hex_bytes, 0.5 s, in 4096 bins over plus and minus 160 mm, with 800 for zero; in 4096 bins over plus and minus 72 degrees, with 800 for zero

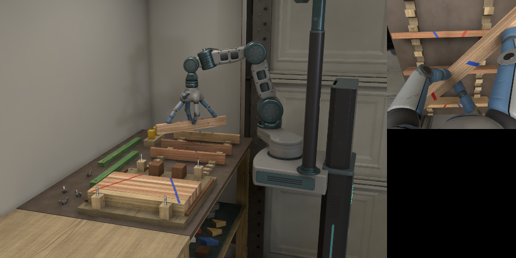R -13 505 1918, 0 100 0, -43 0 90, 13, tips 0 -15 156, 119 0 142, 0 16 157, -119 0 142. Base. Camera 679, 0 27 96, 100 1 0

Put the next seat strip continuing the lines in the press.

C194107F37FF7F93D8FF6800800800800800800800800800800800800800800800
